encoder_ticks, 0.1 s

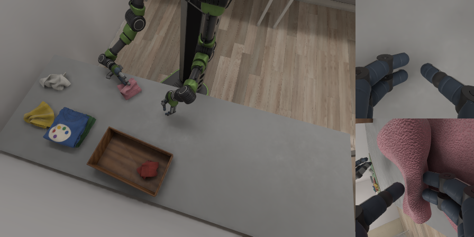R joints 10 15 48 95 -106 64, 484 -61 835, -4 88 -47, 3 -47 -88, 21, tips 0 -21 145, 12 18 146, -12 16 146. L joints 28 -14 115 47 -101 59, 429 281 873, 42 -2 -91, -6 -100 0, 14, tips 0 16 145, 12 -15 147, -12 -15 147. Torso joints 679. Base. Camera 651 619 1835, -23 -25 -94, -74 68 1
2159,2216,2592,3134,837,2780,21,0,-21,145,12,18,146,-12,16,146,2366,1891,3353,2582,902,2716,14,0,16,145,12,-15,147,-12,-15,147,679,0,0,2048

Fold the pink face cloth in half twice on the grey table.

2162,2212,2605,3136,834,2790,60,0,-38,145,12,38,146,-12,37,146,2366,1891,3353,2582,902,2716,14,0,16,145,12,-15,147,-12,-15,147,679,0,0,2048
